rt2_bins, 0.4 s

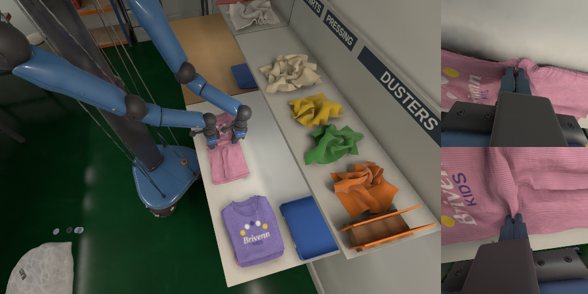R 407 150 16, 0 0 -100, 76 -65 0, 4. L 487 249 19, -12 -13 -98, 77 -64 0, 6. Base. Camera 817 -286 1002, -32 40 -86, 81 59 -3

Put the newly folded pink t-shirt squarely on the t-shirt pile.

0 128 128 137 129 126 130 240 128 128 137 129 127 128 238 128 128 128
